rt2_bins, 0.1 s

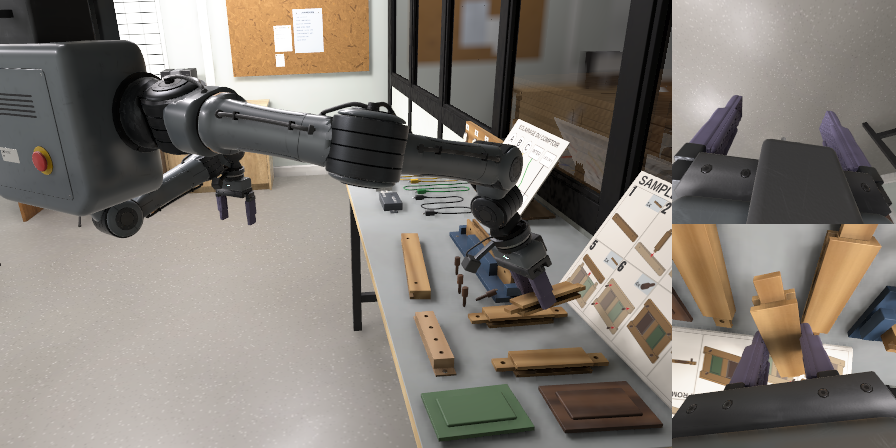R 350 -774 81, 22 -38 -90, 65 75 -16, 37. L 533 102 35, 0 0 -100, 0 -100 0, 94. Base. Camera -568 -884 578, 80 47 -37, 50 -87 -4

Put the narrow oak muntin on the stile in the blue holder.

0 136 133 134 117 135 151 176 128 128 128 128 128 128 0 128 128 128
